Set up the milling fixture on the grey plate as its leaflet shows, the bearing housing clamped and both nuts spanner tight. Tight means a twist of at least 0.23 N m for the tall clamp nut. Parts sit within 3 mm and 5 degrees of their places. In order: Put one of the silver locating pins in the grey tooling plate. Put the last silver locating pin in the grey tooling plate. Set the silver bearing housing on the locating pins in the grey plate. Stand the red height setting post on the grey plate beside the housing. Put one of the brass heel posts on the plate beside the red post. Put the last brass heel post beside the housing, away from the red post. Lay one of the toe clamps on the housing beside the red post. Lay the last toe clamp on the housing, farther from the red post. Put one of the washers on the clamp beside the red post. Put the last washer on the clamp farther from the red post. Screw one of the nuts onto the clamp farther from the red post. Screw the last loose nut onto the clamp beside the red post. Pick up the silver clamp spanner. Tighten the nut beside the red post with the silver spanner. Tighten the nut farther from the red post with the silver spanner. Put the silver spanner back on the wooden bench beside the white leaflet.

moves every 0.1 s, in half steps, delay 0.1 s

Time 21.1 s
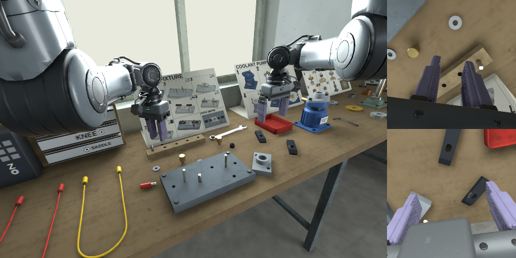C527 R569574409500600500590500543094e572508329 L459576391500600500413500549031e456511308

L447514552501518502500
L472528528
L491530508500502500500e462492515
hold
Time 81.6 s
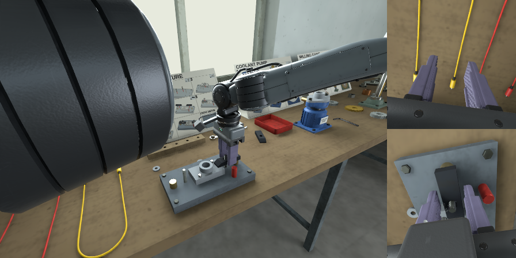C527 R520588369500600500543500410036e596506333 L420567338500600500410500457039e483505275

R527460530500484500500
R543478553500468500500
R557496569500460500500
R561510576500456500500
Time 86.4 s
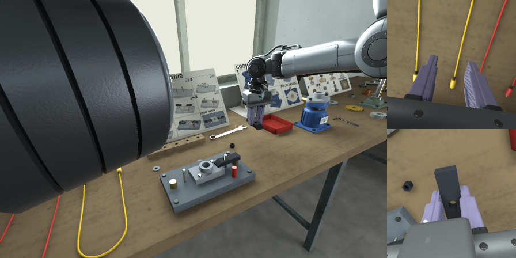C527 R552581411500600501596500527026e586508332 L420567338500600500410500457039e482505275

R422500435498444501500
R421500433498442501500
R422500435498442501500
R422498435500444500500
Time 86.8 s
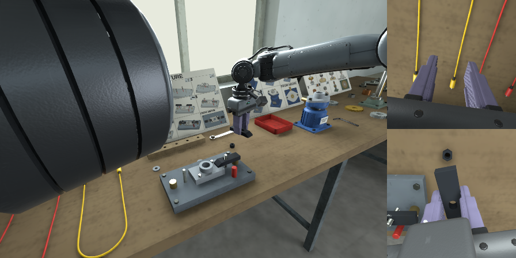C527 R533581394500600500572500569026e596507339 L420567339500600500410500457039e482505275

R421498433500444500500
R424500434498444501500
R422500435498444501500
R422500435498442501500
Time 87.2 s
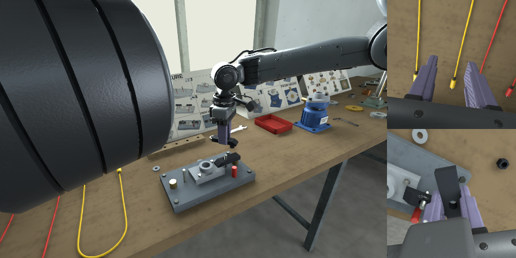C527 R518581381500600500542500591026e596508347 L420567339500600500410500457039e482505275

R422500435498444501500
R421498433501444502500
R422498435501444502500
R427498439498446501500
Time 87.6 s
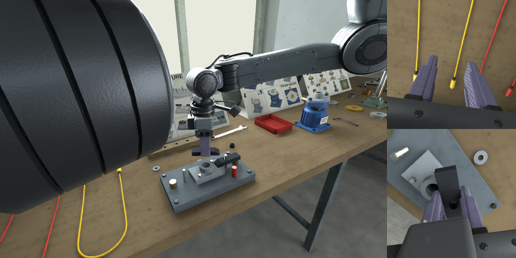C527 R499581365500600501493499600026e582511357 L420567339500600500410500457039e482505275

R433498442497452499500
R448498454500462500500
R464498470500474500500
R482498485500486500500
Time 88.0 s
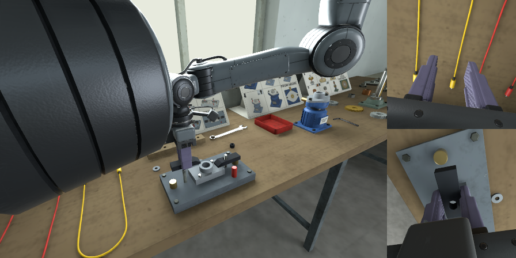C527 R485581353500600500461500592026e569511359 L420567338500600500410500457039e482505275

hold
hold
hold
hold
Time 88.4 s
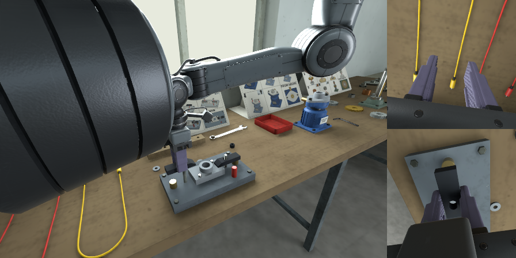C527 R484581352500600500457500590026e568511359 L420567339500600500410500457039e483505275

R500500500
R501504502
R503508501
R503510501
R501510502498500501500
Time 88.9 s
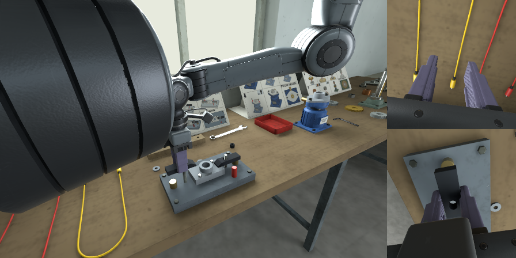C527 R484582352500600500458500591026e569511360 L420567339500600500410500457039e483505275

R501510502e496498514
R501510502
R500510500
R500510500
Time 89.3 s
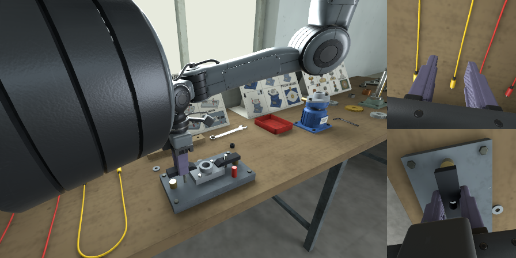C527 R484585353500600500458500591026e568510363 L420567339500600500410500457039e483505275

R500510500
R500510500
R500510500
R500508500
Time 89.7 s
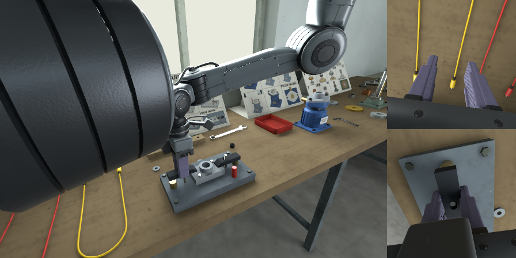C527 R485587352500600500458500591026e567510365 L420567339500600500410500457039e483505275

R500508500
R500510500
R500510500
R500510500
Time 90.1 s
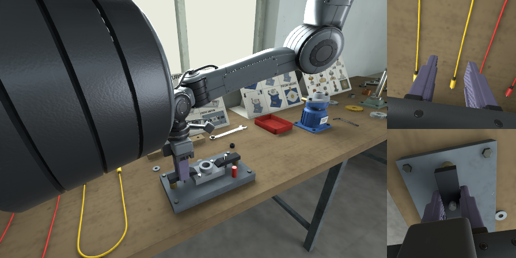C527 R485589353500600500458500591026e567510366 L420567339500600500410500457039e483505275

R498506501
R498504501
hold
hold
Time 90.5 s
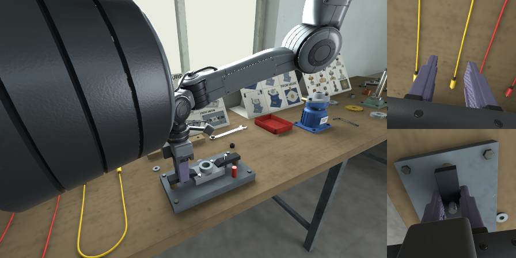C527 R484590352500600500458500591026e566510366 L420567339500600500410500457039e483505275

R500498500
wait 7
R500500500500500500514
R500500500500500500510
hold
hold
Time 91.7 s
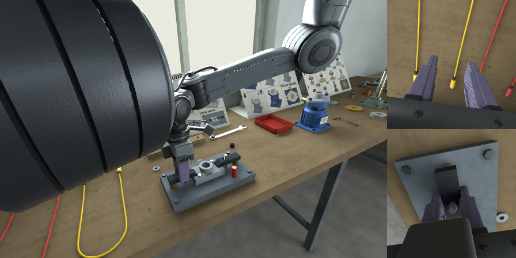C527 R484590352500600500458500591026e566510366 L420567339500600500410500457039e483505275

hold
hold
R500494500
R500470500
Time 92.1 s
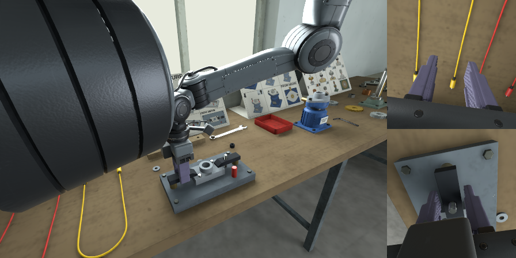C527 R484590352500600500458500591036e567510366 L420567339500600500410500457039e483505275

R502452503500506500512
R509460520500530500500
R518476538500554500500
R521492548502564499500
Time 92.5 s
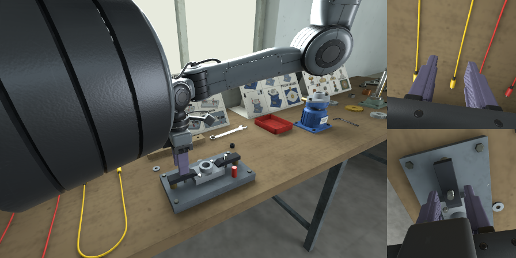C527 R486582356499600499472500596047e572511359 L420567338500600500410500457039e483505275

R520504549502566499500
R520508549500568500500
R521508548500568500500
R521508548500568500500
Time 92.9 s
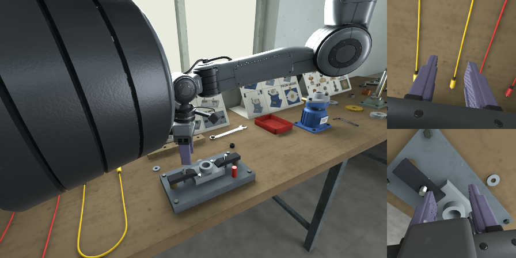C527 R490582367500600500524500597048e577511357 L420567339500600500410500457039e483505275

R521508551500568500500
R521508551502568499500
R520510549502566499500
R520518549500564500500
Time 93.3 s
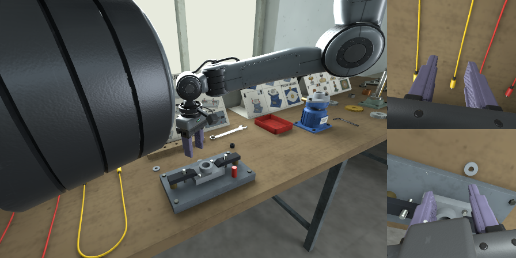C527 R495584377500600500569500572048e579511354 L420567339500600500410500457039e483505275

R518528543501558502500
R512536525502536499500
R506538510502516499500
R499522503
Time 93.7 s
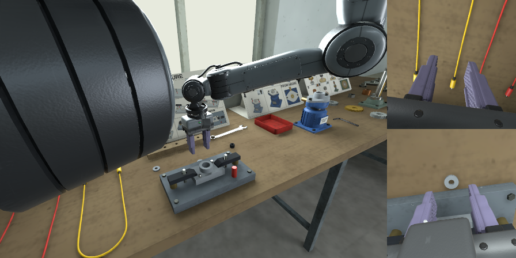C527 R498591385501600500590499543048e579511354 L420567339500600500410500457039e483505275

R500506500
hold
hold
R497520499498498501500
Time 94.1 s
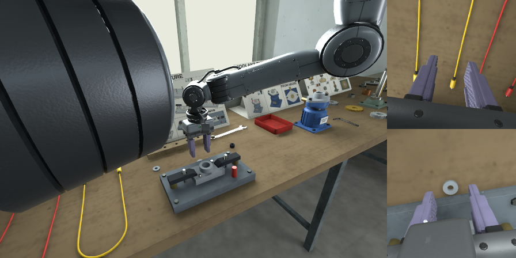C527 R498593385500600501591500542048e579511355 L420567339500600500410500457039e483505275

R496540500
R496542500
R497534499
R501520497
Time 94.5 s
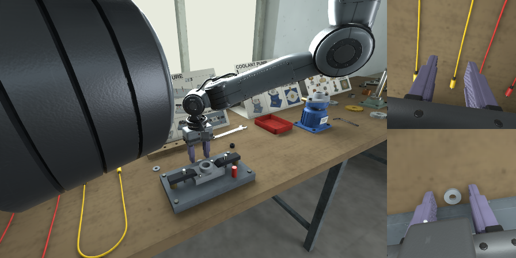C527 R497601385500600500590500543048e576511356 L420567339500600500410500457039e483505275

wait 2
R501500502500500500460
R501500502500500500460
R500500500500500500460
hold
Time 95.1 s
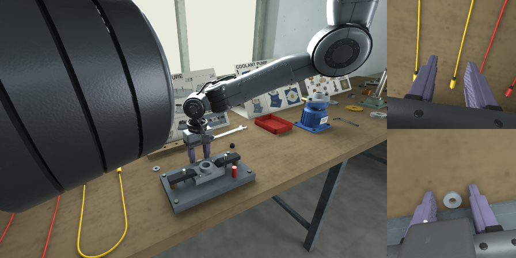C527 R497602385500600500590500543048e575511357 L420567339500600500410500457039e483505275

hold
R500500500500500500461
hold
hold
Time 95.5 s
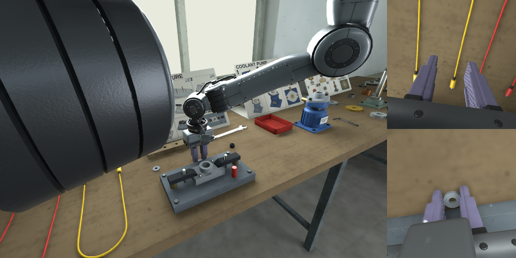C527 R497602385500600500590500543024e575511357 L420567339500600500410500457039e483505275

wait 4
R500474500
R500448500
R509430495500494500500
R519422484500486500500
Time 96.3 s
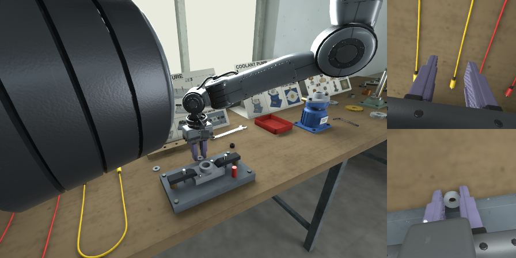C527 R498594385500600500590500544024e579511354 L420567339500600500410500457039e483505275

R539438468502470499500
R560462456502456499500
R569480448499450498500
R566490450499452498500
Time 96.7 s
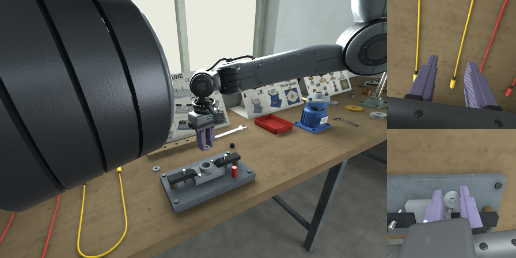C527 R508582377499600501576500565024e593509349 L420567339500600500410500457039e483505275

R549496462500462500500
R533498473498474501500
R517500485497488499500
hold
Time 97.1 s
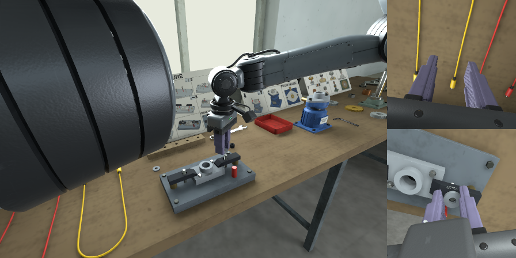C527 R517581370499600500557500582024e602506348 L420567339500600500410500457039e483505275

hold
hold
hold
R500504500
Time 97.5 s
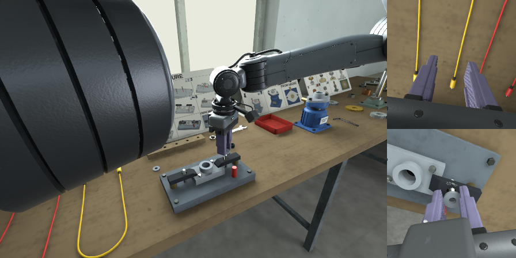C527 R518581369500600500557500582024e602506347 L420567339500600500410500457039e483505275

R500510500
R502512499
R500512500502498499500e502500522
R501512502e502500522
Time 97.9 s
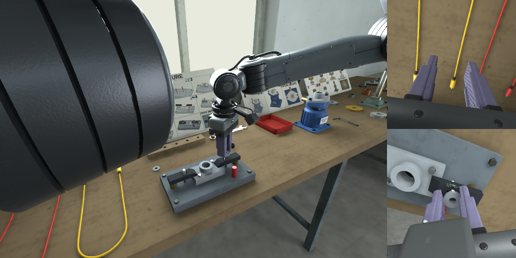C527 R518584369500600500556500583024e602506350 L420567338500600500410500457039e483505275

R501510502500500500500e500500512
R500500500500500500500e501500502
hold
hold
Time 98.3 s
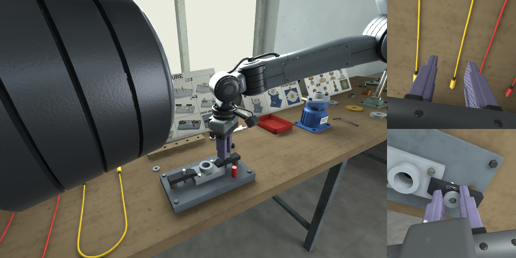C527 R518585369500600501556499583024e602506352 L420567339500600500410500457039e483505275

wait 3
R500500500500502500500
R500498500498502501500
R499498498
R499502498
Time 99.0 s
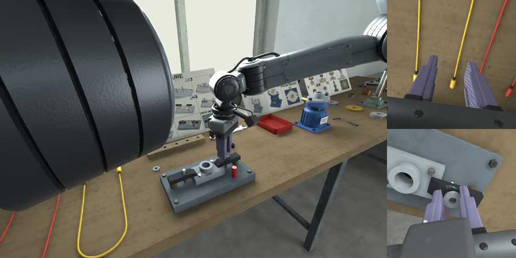C527 R518584369500600500557500582024e601506350 L420567339500600500410500457039e483505275

R500508500
R500510500
R500512500
R500512500
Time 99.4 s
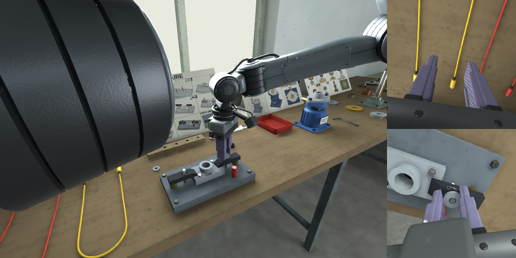C527 R517586369500600500557500582024e601506351 L420567339500600500410500457039e483505275

R500510500
R500508500
R500506500
hold
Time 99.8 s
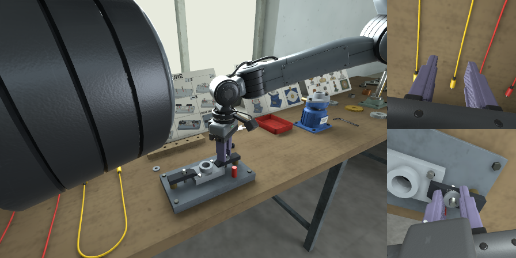C527 R517587369500600500557500582024e601506352 L420567339500600500410500457039e483505275

hold
R500500500
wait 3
R500500500500500500515 L515510514500506500508
R500496500500500500512 L532520530500512500500
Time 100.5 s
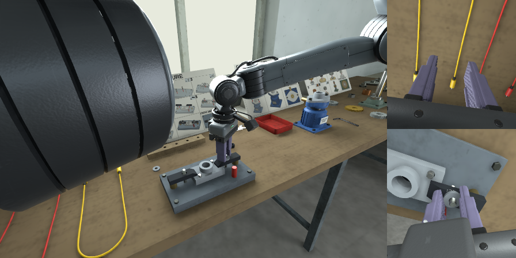C527 R517587369500600500557500582024e601506352 L420567339500600500410500457039e483505275

R500478500 L545530545500518500500
R505462504500502500512 L554536556500522500500
R533466525500510500500 L559538560500522500500
R559478544500516500500 L561538559500522500500
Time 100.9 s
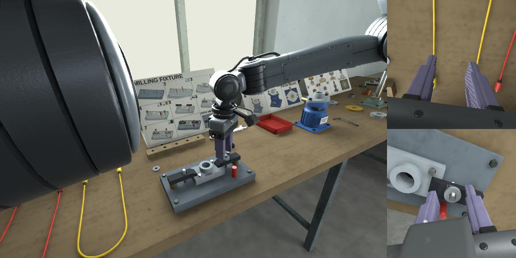C527 R518582370500600500558500582036e603505346 L431574350500600499404500471047e475506274

R574490554500520500500 L561540559502524499500
R573496557500522500500 L560540558502524499500
R574496559500522500500 L558538559502522499500
R574496559500522500500 L558536559500522500500
